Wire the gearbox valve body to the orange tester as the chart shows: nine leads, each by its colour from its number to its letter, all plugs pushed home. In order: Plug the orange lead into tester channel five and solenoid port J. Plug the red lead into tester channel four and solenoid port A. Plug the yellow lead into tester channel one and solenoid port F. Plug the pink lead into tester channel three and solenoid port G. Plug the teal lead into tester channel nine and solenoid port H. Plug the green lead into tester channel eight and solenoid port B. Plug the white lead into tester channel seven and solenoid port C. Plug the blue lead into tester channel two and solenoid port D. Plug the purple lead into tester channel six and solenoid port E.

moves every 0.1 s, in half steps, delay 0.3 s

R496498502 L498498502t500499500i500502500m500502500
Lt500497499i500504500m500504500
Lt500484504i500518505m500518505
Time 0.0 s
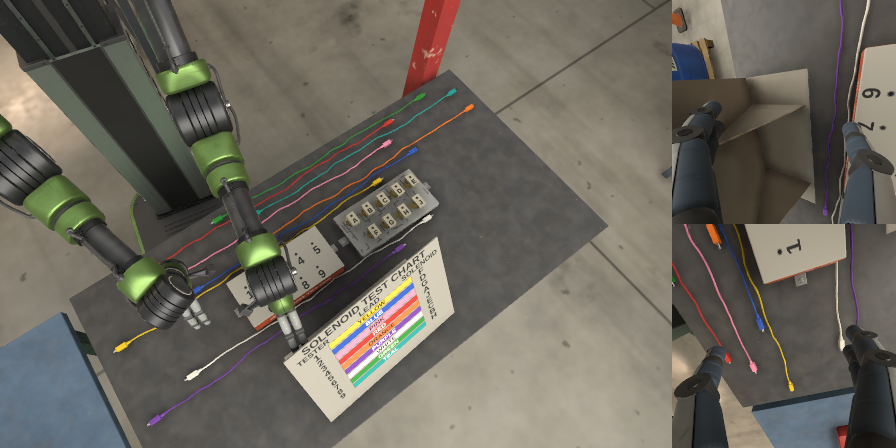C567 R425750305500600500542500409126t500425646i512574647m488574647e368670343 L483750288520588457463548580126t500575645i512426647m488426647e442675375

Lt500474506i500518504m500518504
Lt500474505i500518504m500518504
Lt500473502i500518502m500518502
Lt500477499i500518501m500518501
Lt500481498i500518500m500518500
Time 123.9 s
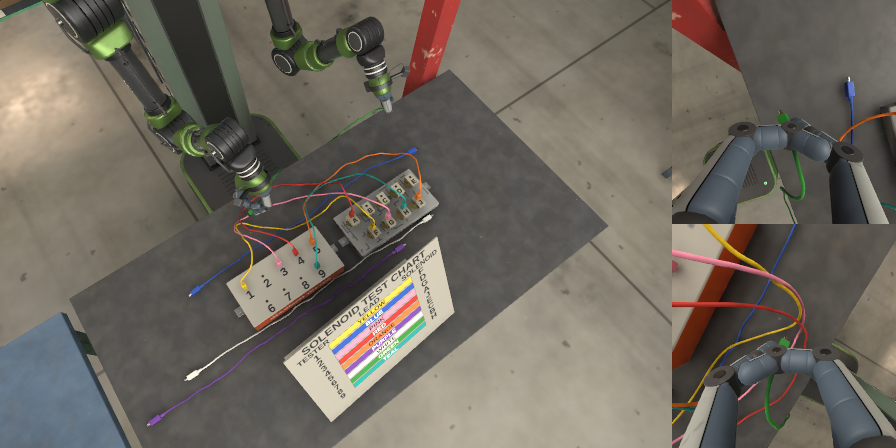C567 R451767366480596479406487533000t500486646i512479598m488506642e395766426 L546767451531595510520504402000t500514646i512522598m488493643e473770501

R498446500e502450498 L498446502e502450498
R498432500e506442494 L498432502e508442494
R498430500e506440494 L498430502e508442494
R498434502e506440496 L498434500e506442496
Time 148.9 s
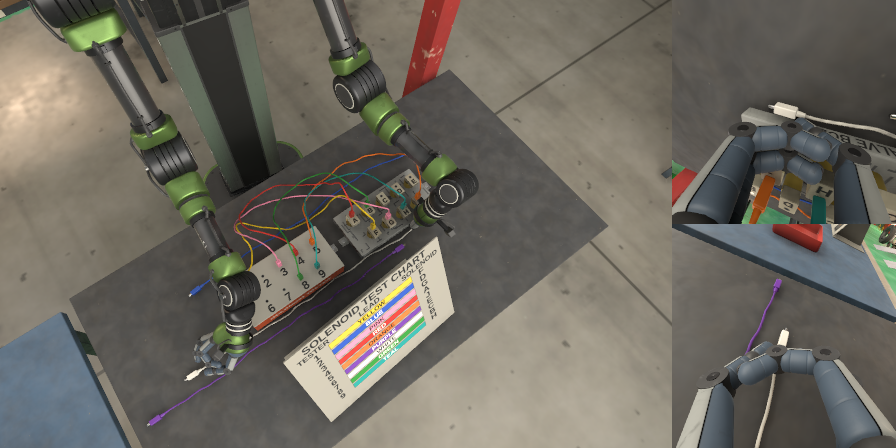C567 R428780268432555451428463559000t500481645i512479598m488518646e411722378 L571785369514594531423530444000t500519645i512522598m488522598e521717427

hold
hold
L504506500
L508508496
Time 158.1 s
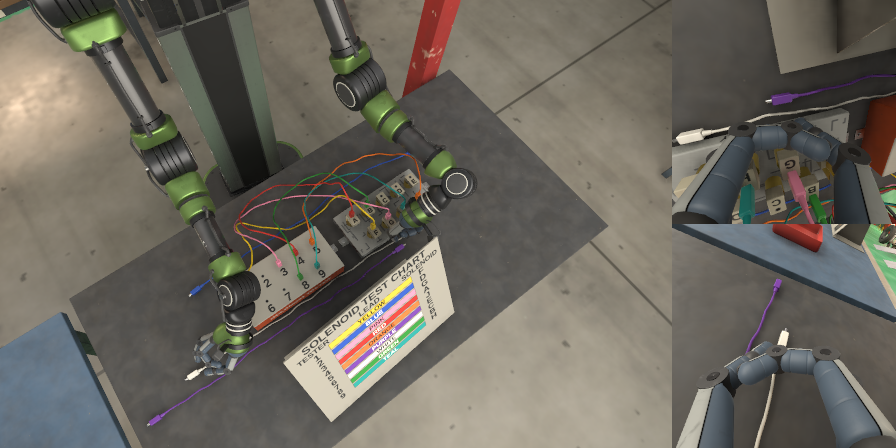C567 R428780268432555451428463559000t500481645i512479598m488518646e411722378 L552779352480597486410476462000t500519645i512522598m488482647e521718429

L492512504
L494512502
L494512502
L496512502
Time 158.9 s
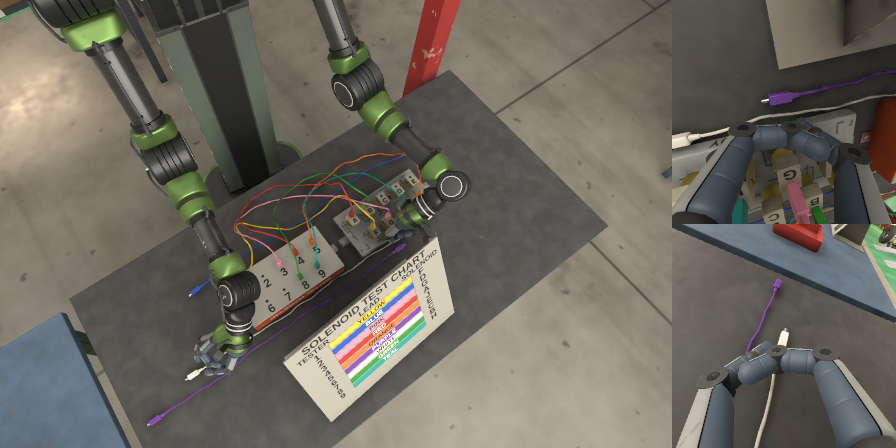C567 R428780268432555451428463559000t500481645i512479598m488518646e411722378 L550783352480597486411476462000t500519645i512522598m488482647e520719430

L498514502
L498512502
L498510502
hold
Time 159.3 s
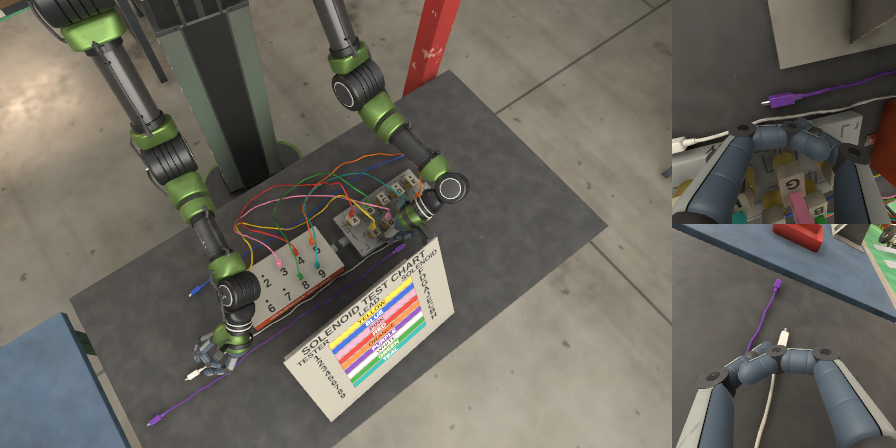C567 R428780268432555451428463559000t500481645i512479598m488518646e411722378 L550786352480597486411476462000t500519645i512522598m488482647e520719430

hold
L498502502
Lm500499501
L498498502m500498501
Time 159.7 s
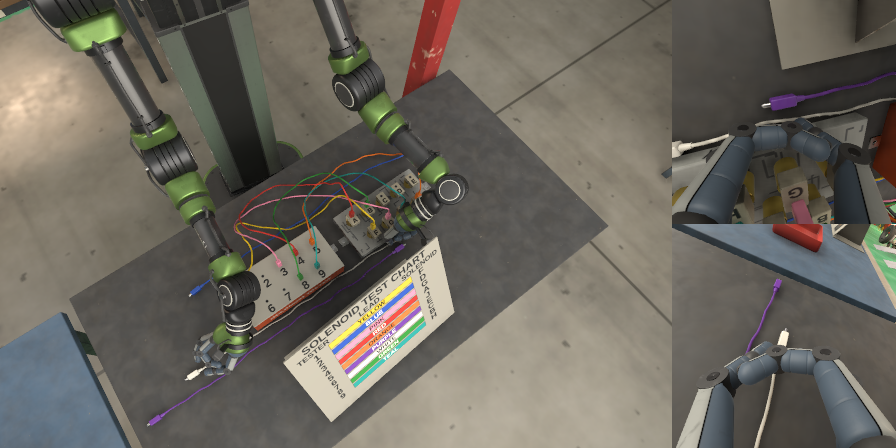C567 R428780268432555451428463559000t500481645i512479598m488518646e411722378 L550788352480597486410476462000t500519645i512522598m488483646e520719430

Lm500497502
Lm500496502
Lm500495502
Lm500495501
hold
Lm500495500
L500500502
L506500502m500496500
L512498502m500497500
L520498504m500498501
L528498506m500500502
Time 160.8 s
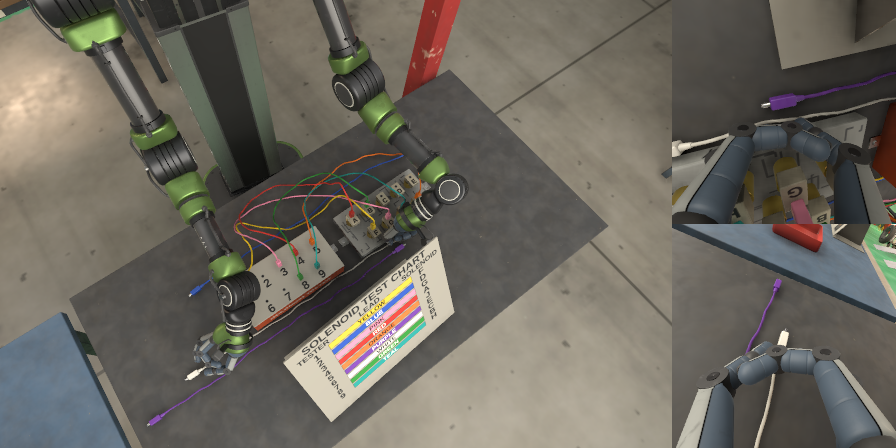C567 R427780268432555451428463559000t500481645i512479598m488518646e411722378 L550787352480597486410476462000t500519645i512522598m488481646e520719430

L534498508m500502502
L538498510m500503502
L540498510
L540498508m500499501
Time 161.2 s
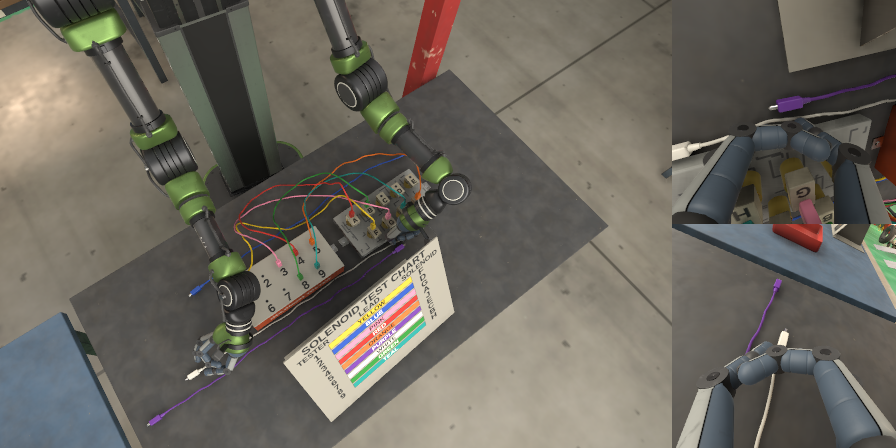C567 R427780268432555451428463559000t500481645i512479598m488518646e411722378 L553787353480597486411476462000t500519645i512522598m488481646e522717429

L542498508m500495500
L542498506m500492499
L542498502m500493498
L538498500m500493498
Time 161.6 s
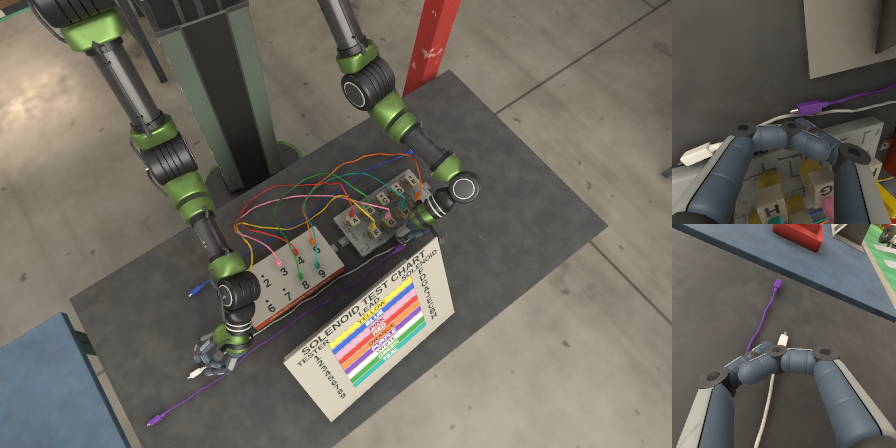C567 R428780268432555451428463559000t500481645i512479598m488518646e411722378 L559787354480597486411476462000t500519645i512522598m488486648e527715427

L532498500m500495499
L520496500m500501501
L510498502m500504502
Lm500505502
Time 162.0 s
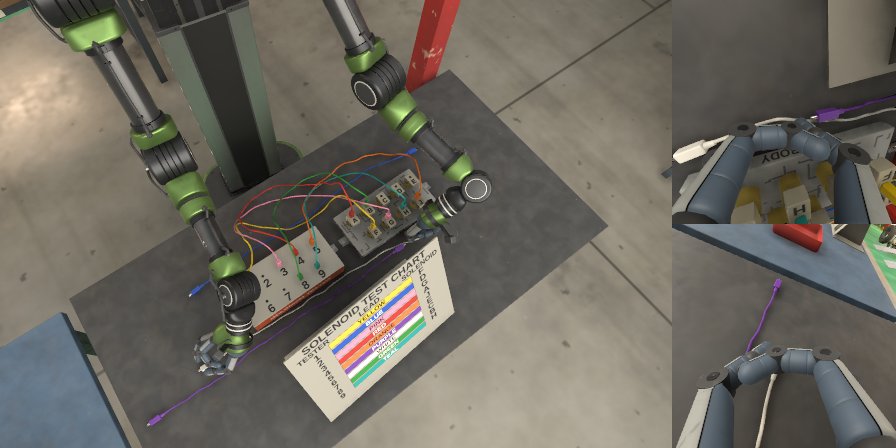C567 R428780268432555451428463559000t500481645i512479598m488518646e411722378 L566787354479597486411476462001t500519645i512522598m488479645e532710424

Lm500505501
Lm500505501
hold
L498496500m500501501
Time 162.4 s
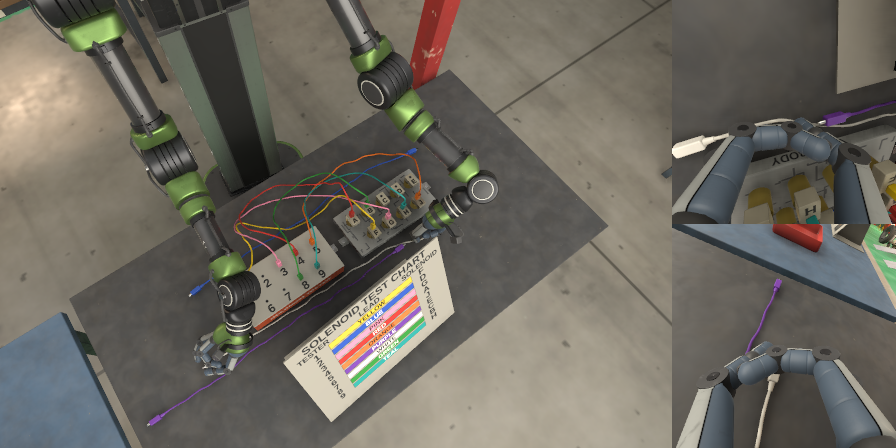C567 R428780268432555451428463559000t500481645i512479598m488518646e411722378 L569787354480597486411476462000t500519645i512522598m488481647e535707423

L498494498500496496500m500497500
R500496502 L500490496502492492500m500493499
R500494504 L502486494504486486500m500495499
R502492506 L504480492506480482500m500498500
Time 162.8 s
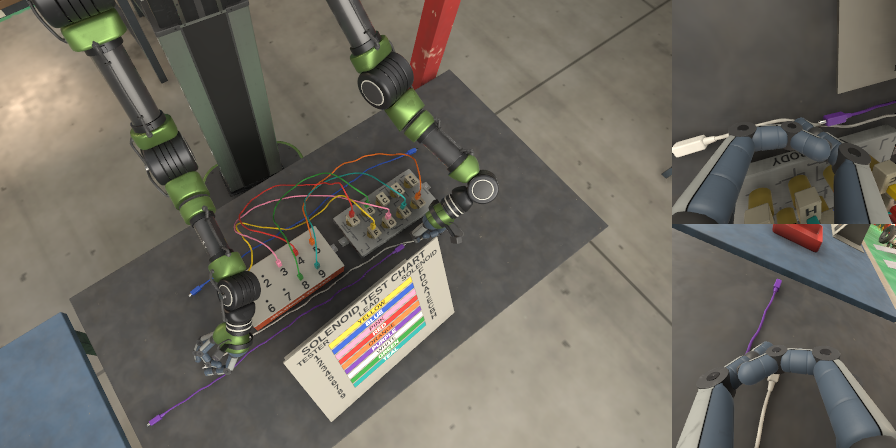C567 R428780268432555451428463559000t500481645i512479598m488518646e411722378 L569787354480597486410476462000t500519645i512522598m488486647e535707423

R504490506500500498500 L504478492508472476500
R506490508 L504478492510466470500m500501500
R508492508502502498500 L504478496508462468500
R508494510 L502478498508462466500
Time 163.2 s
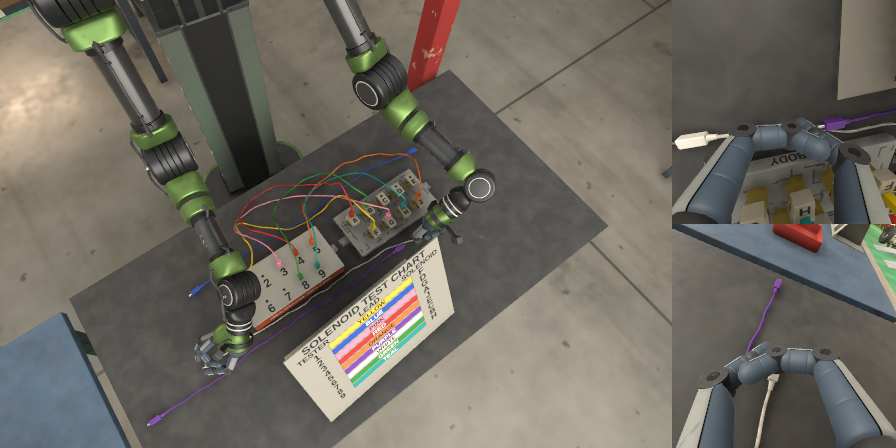C567 R428780268432555451428463559000t500481645i512479598m488518646e411722379 L570786353486598487412482457000t500519645i512522598m488481647e532711425

R510494510 L502478502506462466500
R510494510500500498500 L504478504506462466500
R510496510500500498500 L504478506506462466500
R510496510 L506476508506462466500
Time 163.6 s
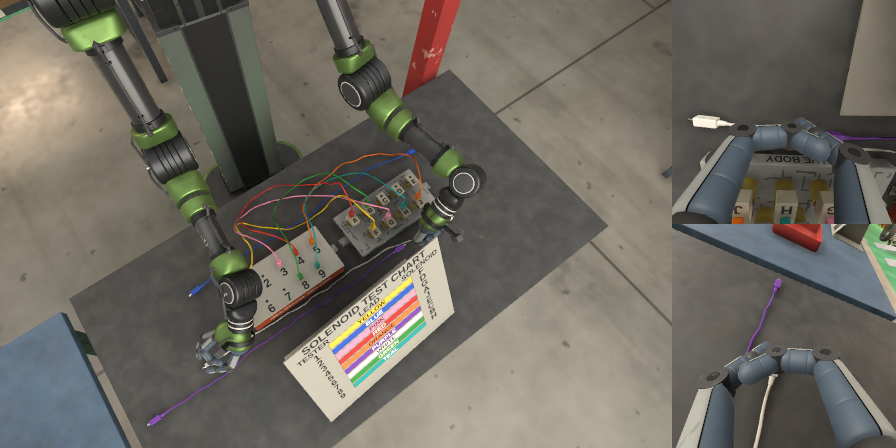C567 R429779269432556452428463559000t500481645i512479598m488518646e411722379 L571783352505600492420499440000t500519645i512522598m488481647e523718430

R510496510502500498500 L506478510506462466500
R510496510 L506478510504462466500
R510498510502500498500 L506482512504462466500
R510498510 L508484514504462466500
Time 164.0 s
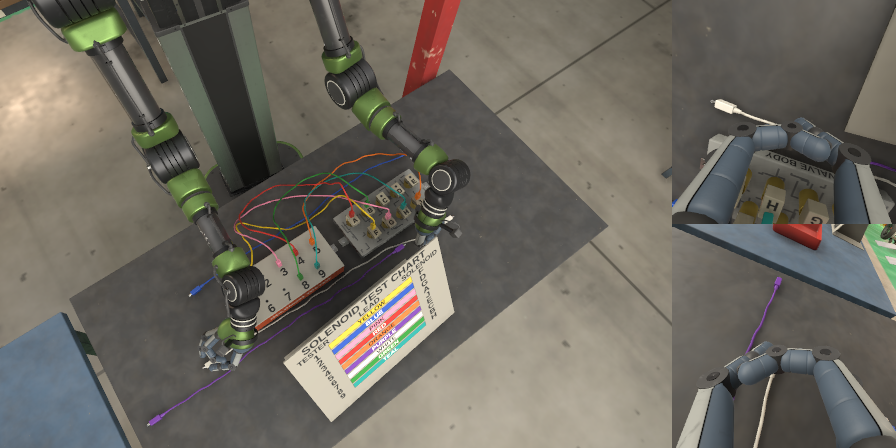C567 R431778270432556452428464559000t500481645i512479598m488518646e411722380 L573780353524597498436515425000t500519645i512522598m488481647e515722434

R510498510500502498500 L510486516504462464500
R510498510 L510490518504462464500
R510498510502502498500 L510492518504462464500
R510500510502500498500 L512496518504462464500
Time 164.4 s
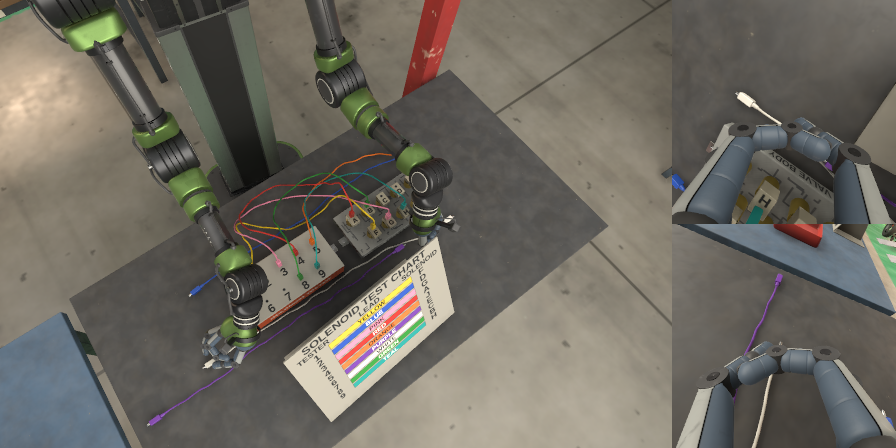C567 R433778272433557453428464559000t500481645i512479598m488518646e412722380 L574777355540591508456527414000t500519645i512522598m488481647e509725436

R510500510 L512500518502464464500
R510500510502500498500 L510504516502464464500
R510502510 L510510516502464464500
R510502510 L508514514502464464500
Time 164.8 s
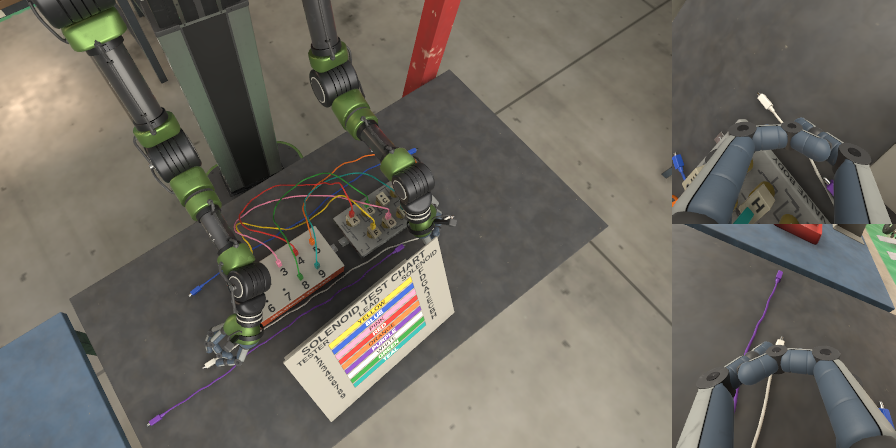C567 R435778273433558454428464559000t500481645i512479598m488518646e412722381 L577775358554582520481535408000t500519645i512522598m488481647e505726437

R510504508500500498500 L508518512502466468500
R508506506 L506518508500472470500
R504504506500500498500 L504514504500478478500
R502502504 L500510504500486484500
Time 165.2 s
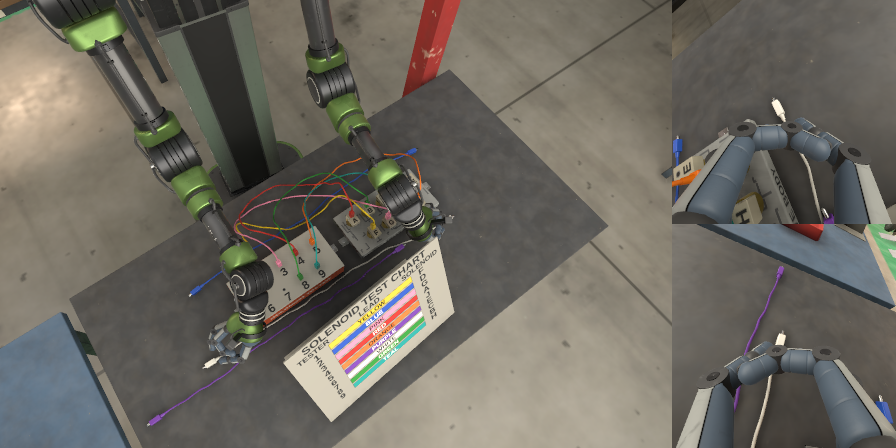C567 R436778275434559454428464559000t500481645i512479598m488518646e413722381 L579776361563570533507538408000t500519645i512522598m488481647e503726436

R500500504
hold
hold
hold
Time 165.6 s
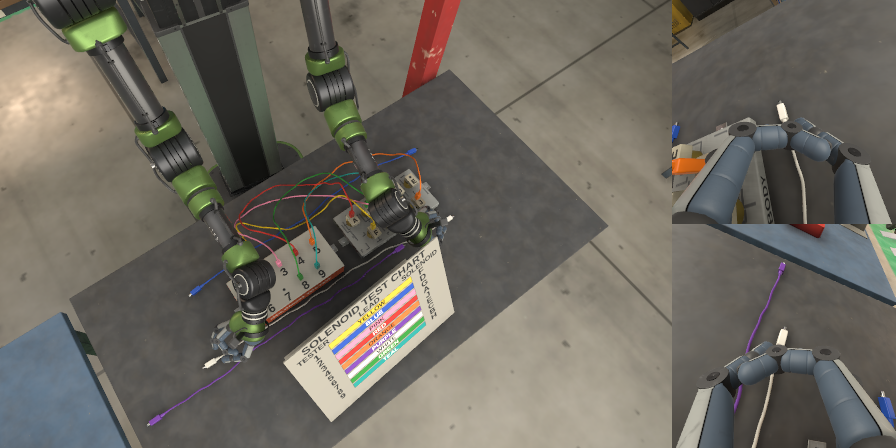C567 R438779275434560454427465559000t500481645i512479598m488518646e413722381 L580779362567561543525536410000t500519645i512522598m488481647e503724432

R498500500
R494504498 L504502504
R490508496 L508508508
R482518490500502498500 L516518516
R474526486 L524526520
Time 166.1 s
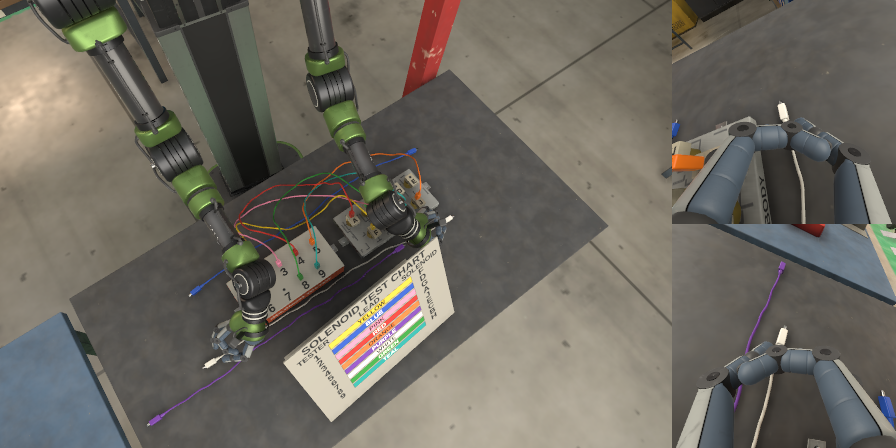C567 R438779275434560454427465559000t500481645i512479598m488518646e413722381 L580779362567560544527535410000t500519645i512522598m488481647e503724431

R470532482 L528532524498500500500
R468532482 L530534524
R474526484500502500500 L524530522
R480516490 L518522518
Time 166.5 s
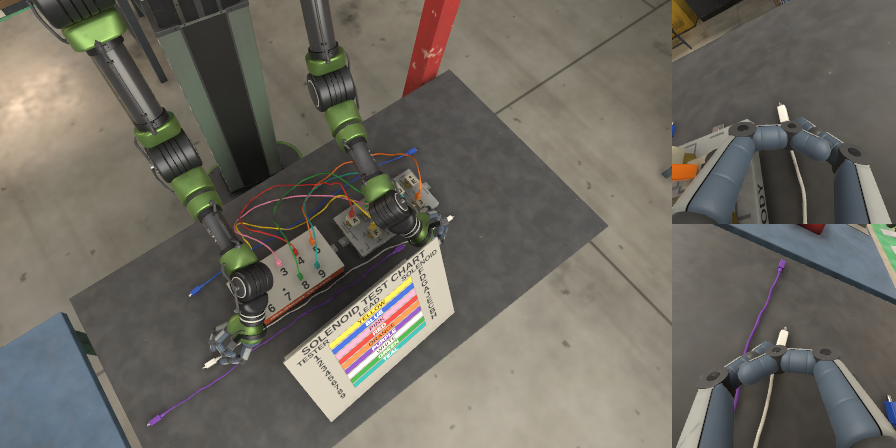C567 R435782274434560455428465559000t500481645i512479598m488518646e413722380 L582782363567560544526536410000t500519645i512522598m488481647e504724432

L510512512
R492502498
hold
L500500502
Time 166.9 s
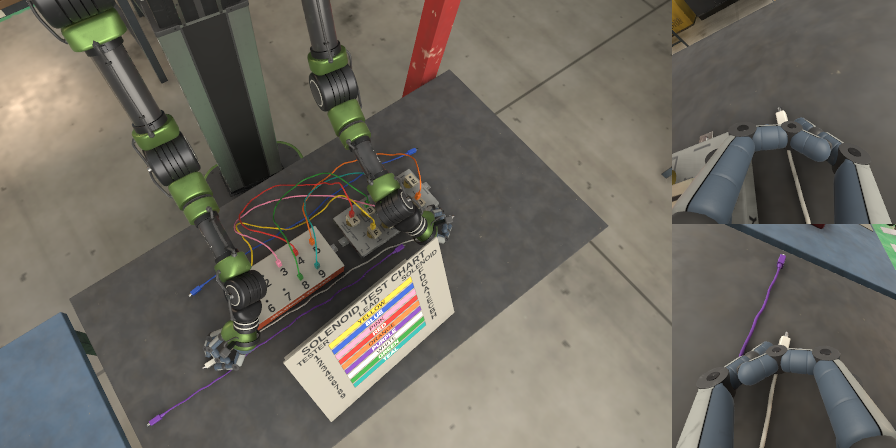C567 R431787271434560456428465560000t500481645i512479598m488518646e413721377 L586787367567560543527535410000t500519645i512522598m488481647e505724433

hold
L500500502
hold
Lm500509500
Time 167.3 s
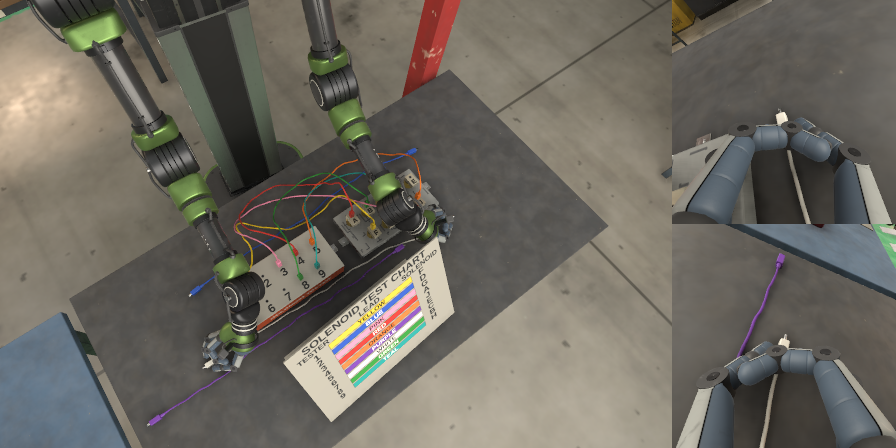C567 R430787271434560456428465560000t500481645i512479598m488518646e412721377 L587787367567560543526535410000t500518645i512522598m488481647e505724433

Lm500516494
Lt500499501m500516494
Lt500484497m500516493
Lm500515492
Lm500515492
Lt500490497
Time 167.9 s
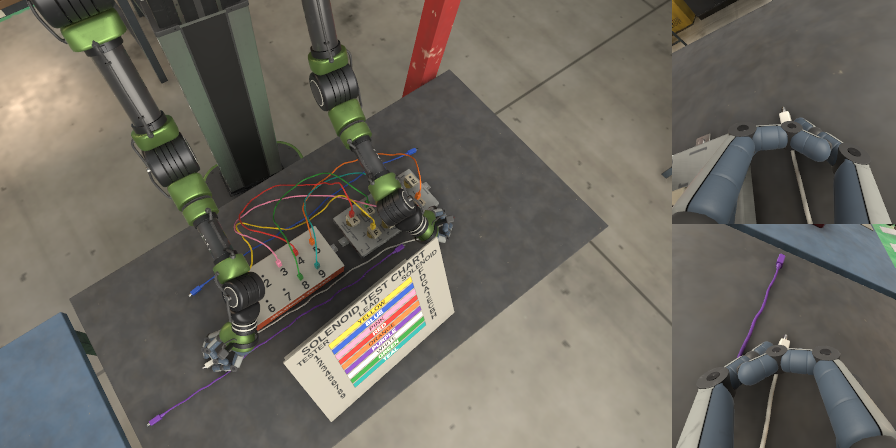C567 R430787271434560456428465560000t500481645i512479598m488518646e413721377 L587787367567560543526535410000t500518645i512522598m488494643e505724433

Lt500490496m500517490
hold
hold
R500500504 Lm500516491
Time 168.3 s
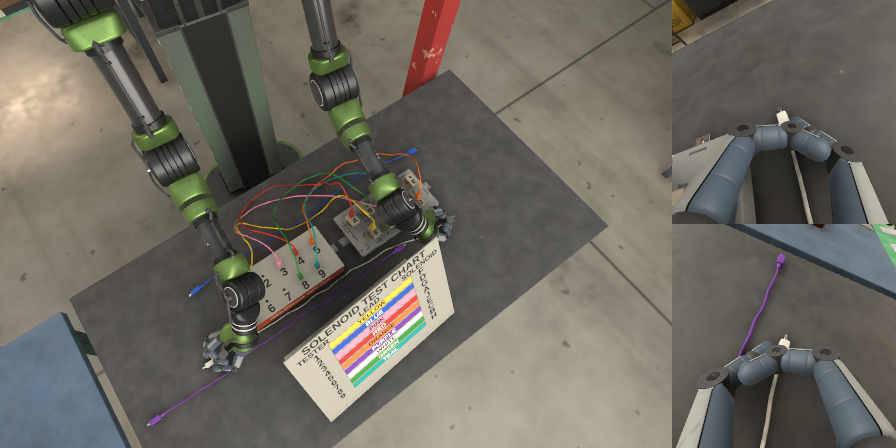C567 R431787271434560456428465560000t500481645i512479598m488518646e413721377 L587788367567560543526535410000t500513646i512522598m488493644e505724433

R500502504
hold
hold
Rt500499501
hold
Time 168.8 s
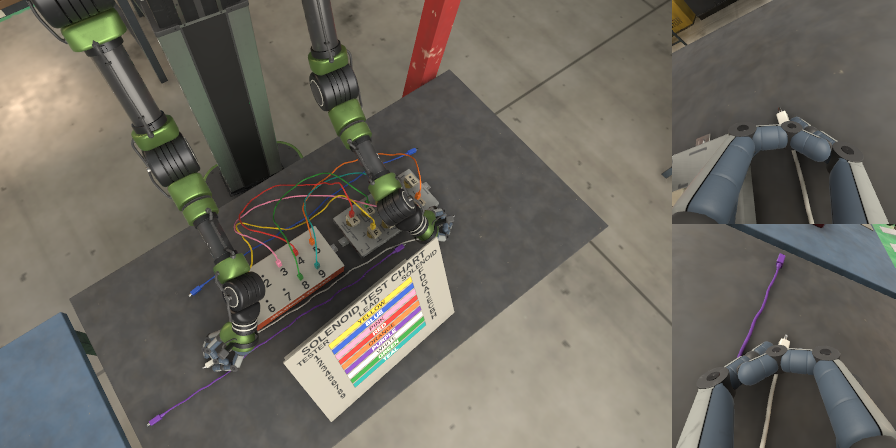C567 R431787271434560456428465560000t500481645i512479598m488518646e413721377 L587788367567560543527535410000t500514646i512522598m488494643e505724433

hold
Rm500485495
Rt500499500m500484494
R496502502502500500500t500511499m500484493
Rt500517495m500485492
Rm500485491
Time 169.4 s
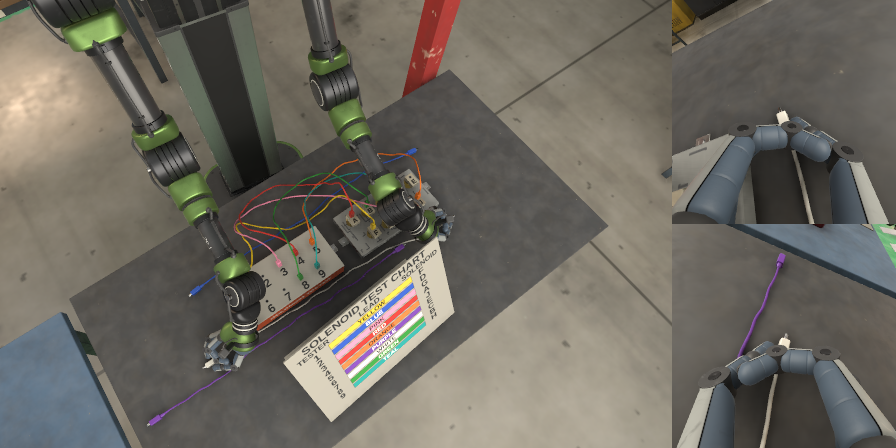C567 R431787271434560455428465560000t500482646i512479598m488511644e413721377 L587788367567560543526535410000t500514646i512522598m488494643e505724433

Rm500485491
Rm500484491
hold
hold
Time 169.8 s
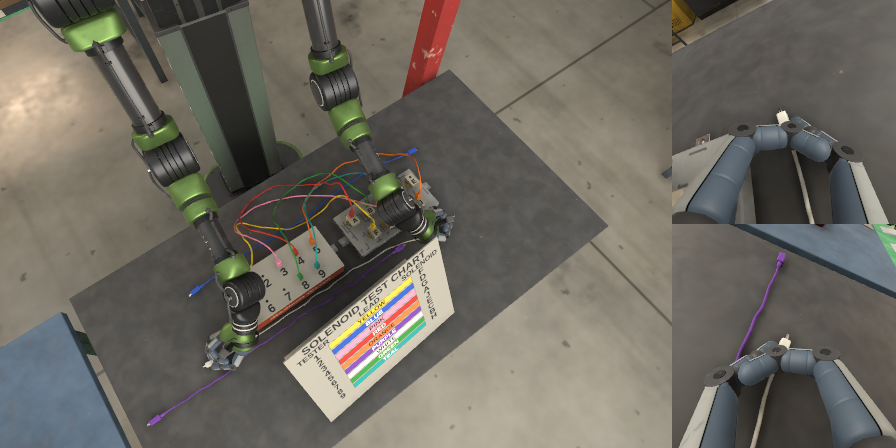C567 R431788271434560456428465560000t500486646i512479598m488507642e413721377 L587788367567560543526535410000t500514646i512522598m488494643e505724433

R500490502502500496500 L500488500498500502500
R502480504504500494500 L500476498496498508500
R508458508506500488500 L500454498494498516500
R512438514510500482500 L498434500490498524500
R520418522516500472500 L490414506486498532500
R528404530520498466500 L478400510480500538500
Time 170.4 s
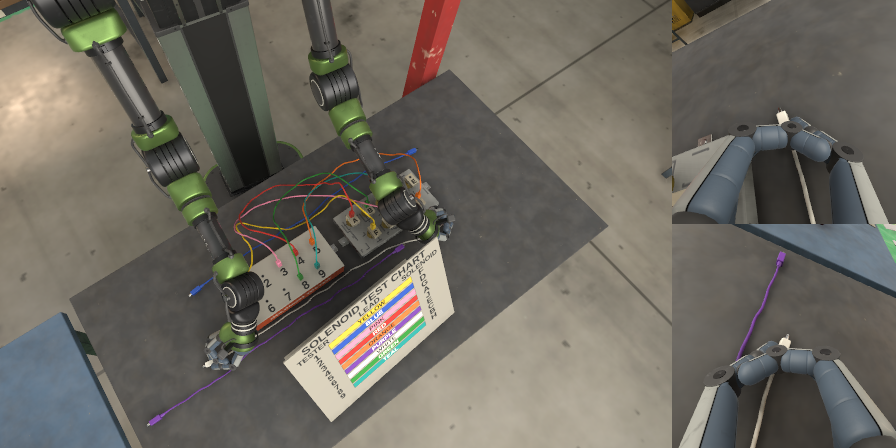C567 R431786271435562457427465560000t500486646i512479598m488507642e412721377 L587786367566562543526534410000t500514646i512522598m488494643e505724433

R536398540524498462500 L466394516476500540500
R542398546526496460500 L456394518474502540500
R546404550526494460500 L448400522474502540500
R550408554526492458500 L444406526472504540500
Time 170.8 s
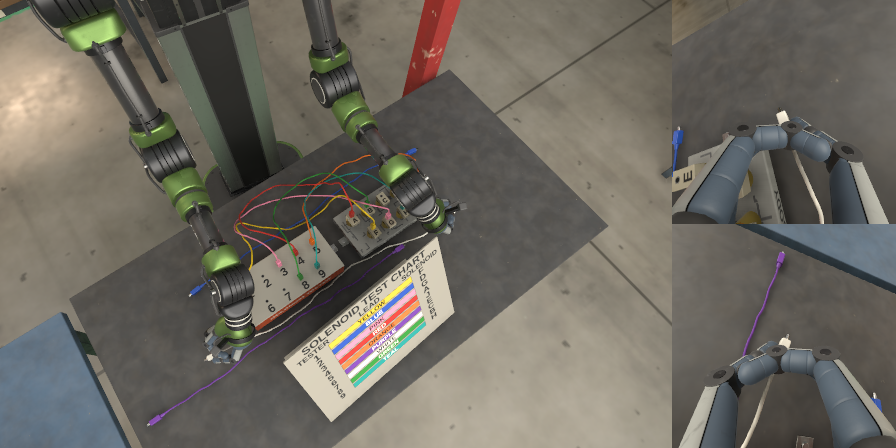C567 R434774274445574462423472557000t500486646i512479598m488507642e409723381 L585773367554576537521531407000t500514646i512522598m488494643e506725436

R552414556526492458500 L438412528472504540500
R554418558528492458500 L432418530472504540500
R556424560528492458500 L428424532472502540500
R558430560528492458500 L426432532472502540500
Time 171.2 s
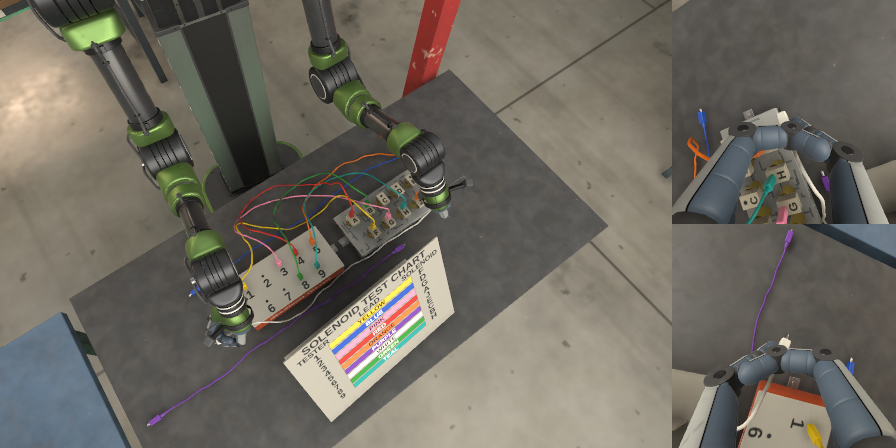C567 R442760282464589472416482551000t500486646i512479598m488507642e407724382 L577758370536590524514520403000t500514646i512522598m488494643e505727441

R560438562528492458500 L424440532472502540500
R560448564528492460500 L424450532472504538500
R560460564528492460500 L424462534472504540500
R558472564528492460500 L426474532472504540500
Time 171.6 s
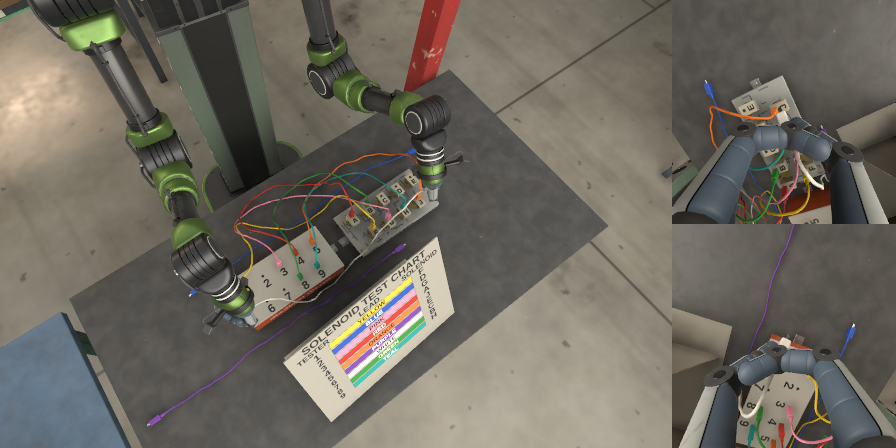C567 R452748292487598484411495545000t500486646i512479598m488507642e407724381 L565746374517598508509506401000t500514646i512522598m488494643e504728446

R556492560528492458500 L430494530474502540500
R550510556528492458500 L438512526474502540500
R544536548528492458500 L448536522474502540500
R536558540528492458500 L458558520472502540500
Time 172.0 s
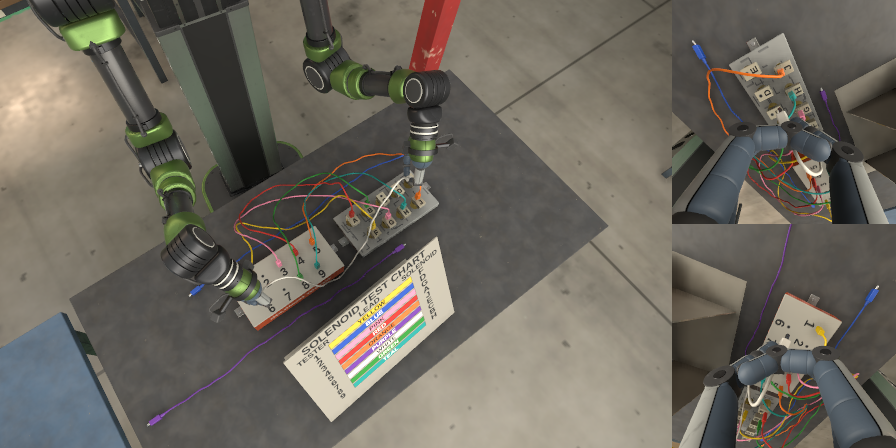C567 R462742302509600499409508541000t500486646i512479598m488507642e407724381 L553741379496600492507492401000t500514646i512522598m488494643e501730452

R526582528528494458500 L468580516472502540500
R516598520528494460500 L480594512472502540500
R506602512526496462500 L488598508474500538500
R500598506522498466500 L496592506478500532500
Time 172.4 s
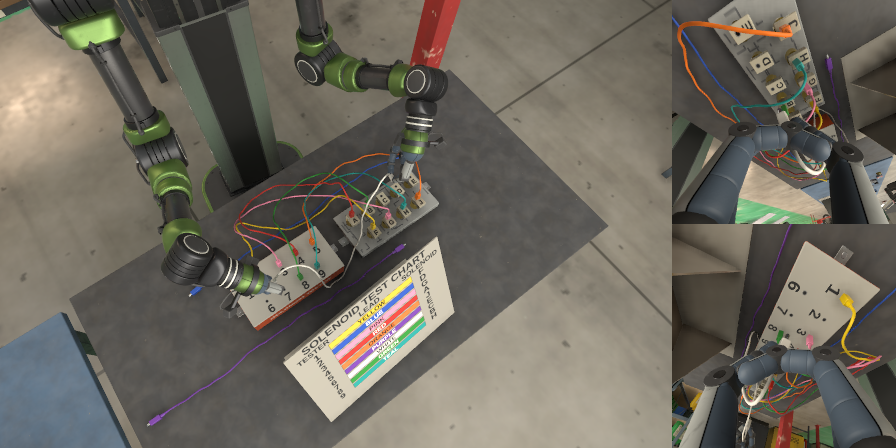C567 R470748310530594515411523539000t500486646i512479598m488507642e404725383 L544747382475594478508480402000t500514646i512522598m488494643e495731459

R498576502516500474500 L498572506482500524500
R498554502512500482500 L500550504488500516500
R498528502 L498528504
hold
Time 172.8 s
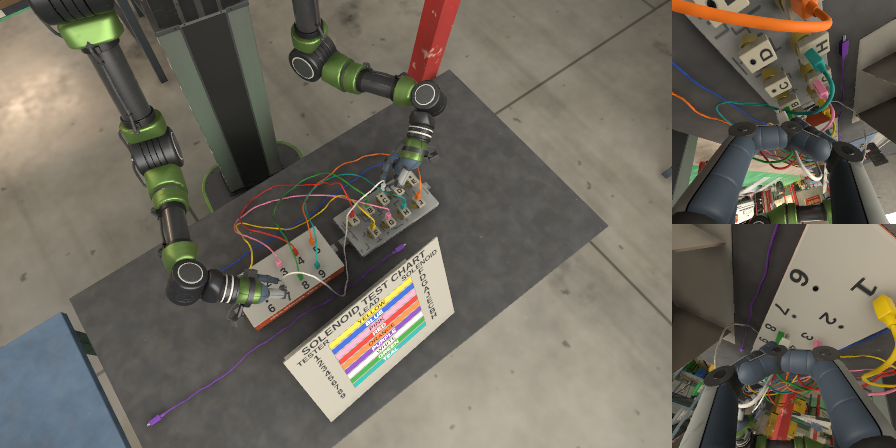C567 R472763312548583529415534541000t500486646i512479598m488507642e401726385 L542761382457584466513469406000t500514646i512522598m488494643e491732463

R498504502500500498500 L498504502
R498500502
hold
hold
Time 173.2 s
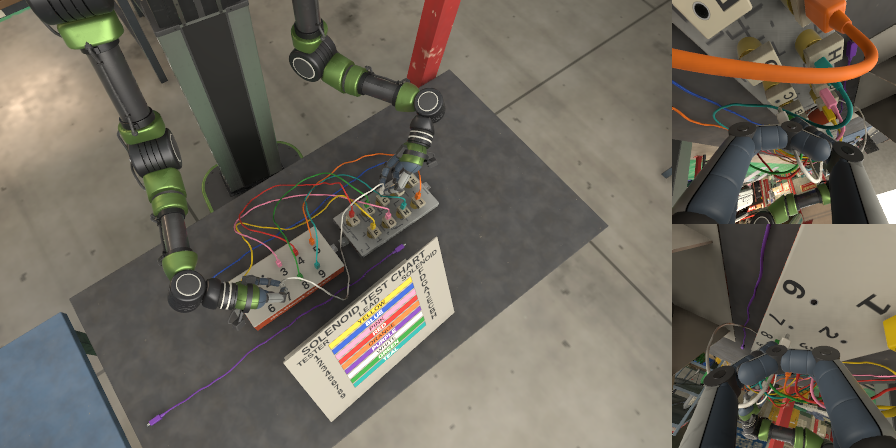C567 R472768312552579532417538542000t500486646i512479598m488507642e400726384 L542766383452580463515466407000t500514646i512522598m488494643e491732463

hold
R500502502498500498500 L498502500
R500508502496500498500 L498506500
R500512502 L498512500
R498514502 L498514500
R498514502 L498516500
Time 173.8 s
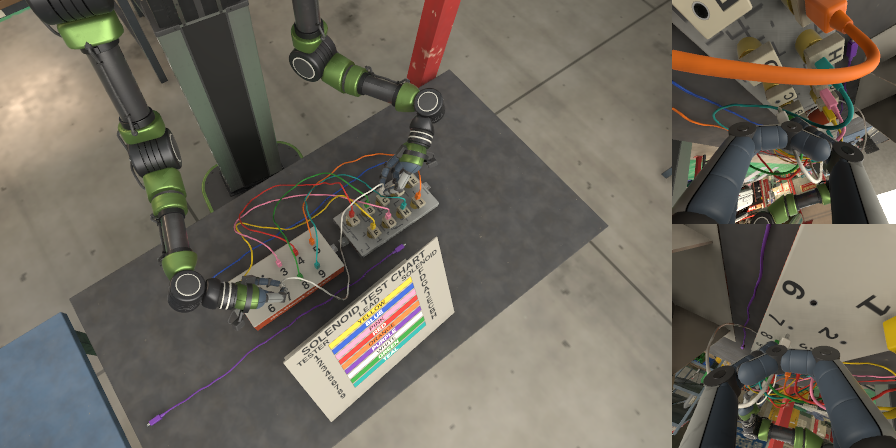C567 R472769312553579532418538542000t500486646i512479598m488507642e400726384 L542766382452580463515466407000t500514646i512522598m488494643e491732463

R498514502 L498514500
R500514502 L498514502
R500512502 L496512502
R500510502 L498512502
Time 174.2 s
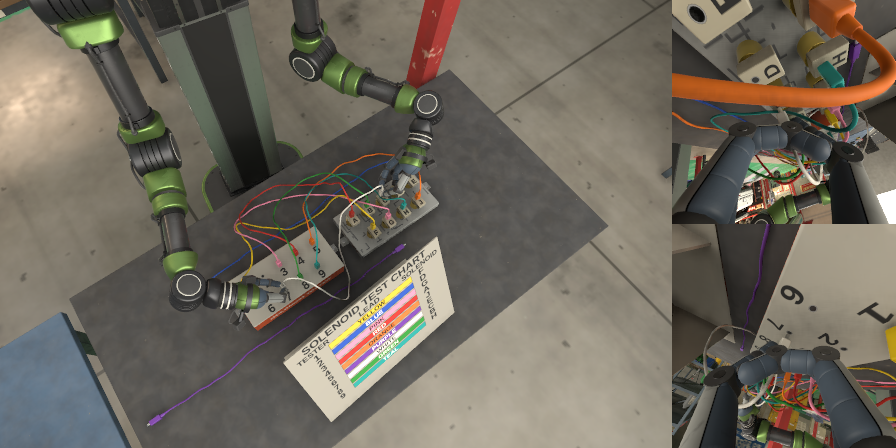C567 R472771312553579531418539541000t500486646i512479598m488507642e400726384 L542769382452580463515466407000t500514646i512522598m488494643e491732463

hold
hold
L498506500
hold
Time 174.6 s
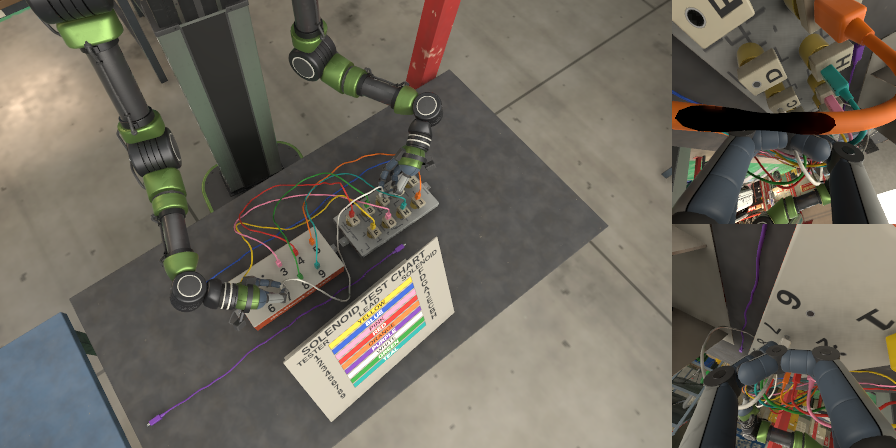C567 R472772312553579531418539541000t500486646i512479598m488507642e400726384 L542770382453580463515465407000t500515646i512522598m488494643e491732463

hold
R500508502500500500500 L496510500504500498500
R500514502 L496516498506500496500
R500518502 L496520498
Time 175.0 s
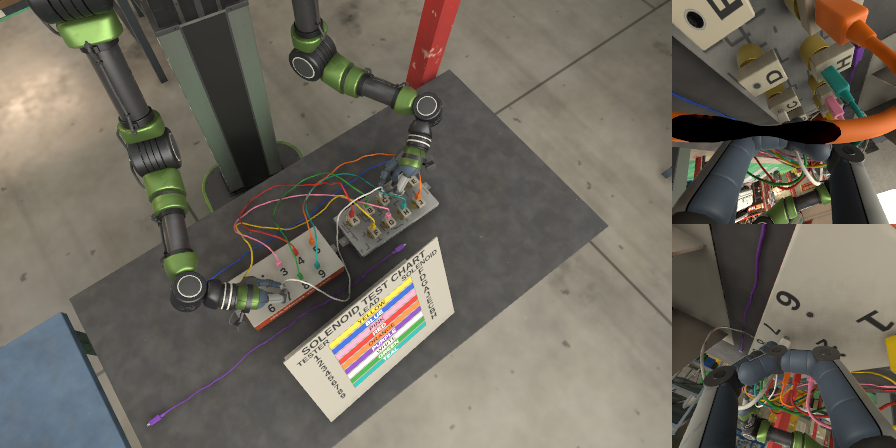C567 R472773312553579531418540541000t500486646i512479598m488507642e400726384 L542770382452580463515465407000t500515646i512522598m488494643e492732463

R500522502 L496524498
hold
R502514504500500500500
R500508504 L500504500
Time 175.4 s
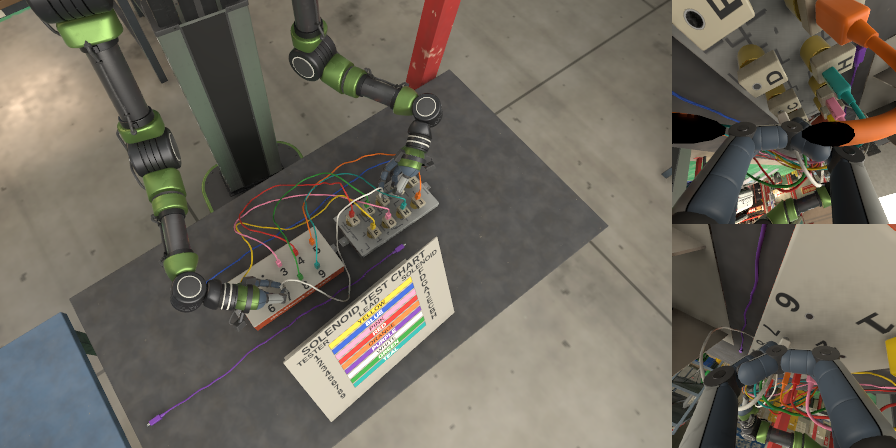C567 R472773312554579531418540541000t500486646i512479598m488506642e400726384 L542771382453581464514467407000t500515646i512522598m488495642e492732463

R500504504 L500500500
hold
hold
hold
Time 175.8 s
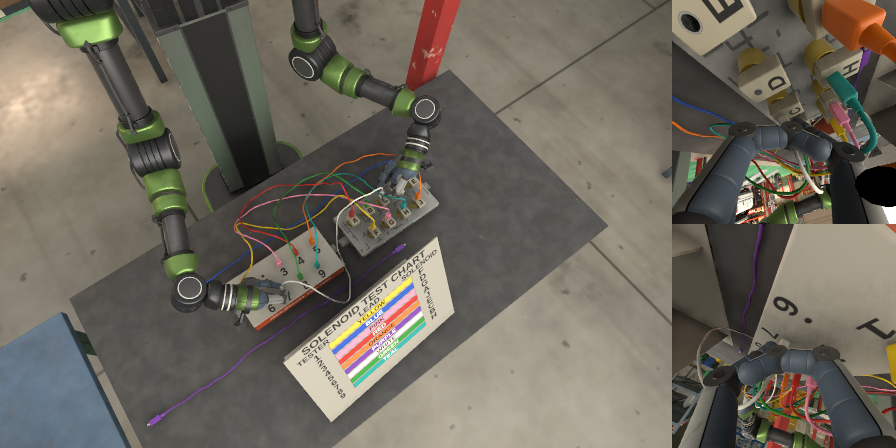C567 R472774312554578531418540541000t500485646i512479598m488506642e400726383 L541773382454581464514467407000t500515646i512522598m488494643e491732463

Lt500506500m500495500
Lt500511500m500492500
Lt500512499m500493499
Lt500507500m500491500
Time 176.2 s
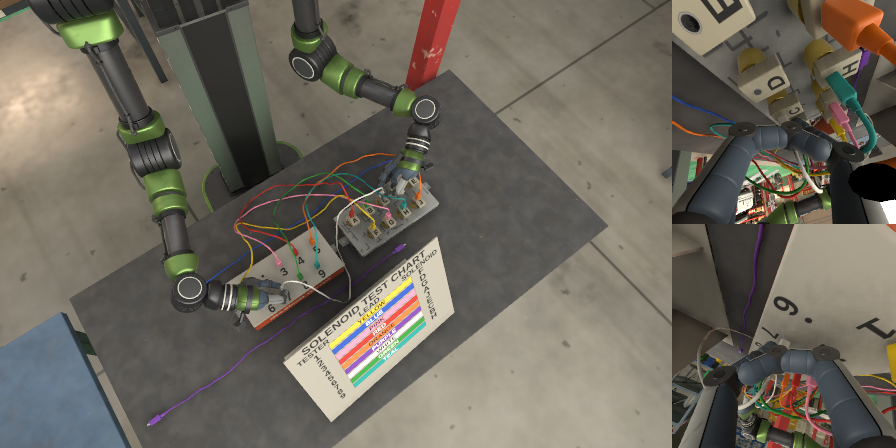C567 R472774312554578531418540542000t500486646i512479598m488506642e400726384 L542772382453581465514468406000t500515646i512522598m488494643e491732463

L498498502t500498500m500492503
Lt500495500m500495504
Lt500494500m500499503
Lm500501502
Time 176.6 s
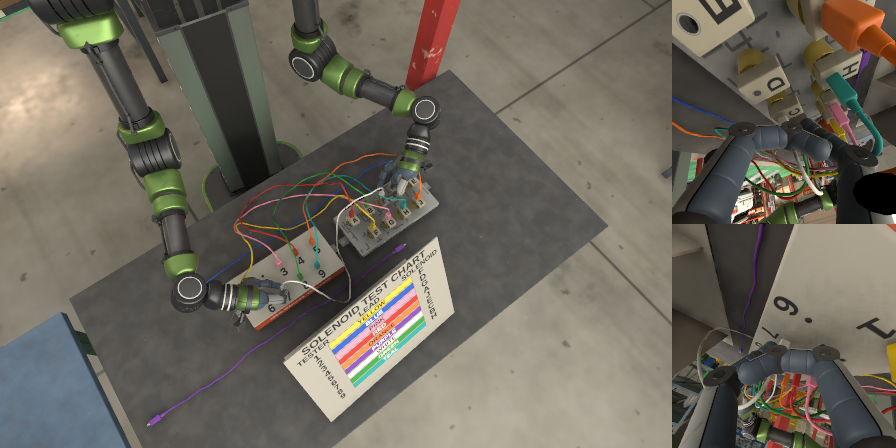C567 R472774312554578531418540542000t500486646i512479598m488506642e400726384 L542773382454581465514468406005t500526646i512522598m488485642e491732463

hold
hold
hold
Rt500496500m500506502
Rt500489500m500510502
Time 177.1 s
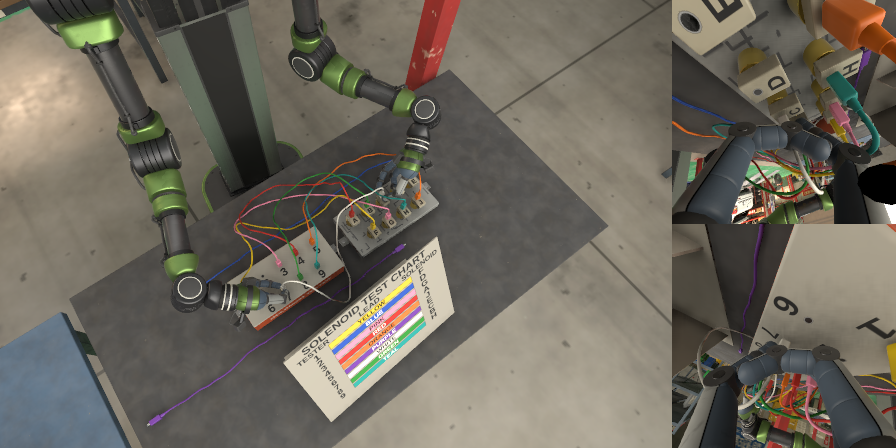C567 R472774312554578531418540542000t500486646i512479598m488506642e400726384 L541773382454581465514468406000t500519646i512522598m488482647e491732463

Rt500488499m500510501
Rt500490499m500510501
Rt500501500m500507502
Rt500506501m500503503
hold
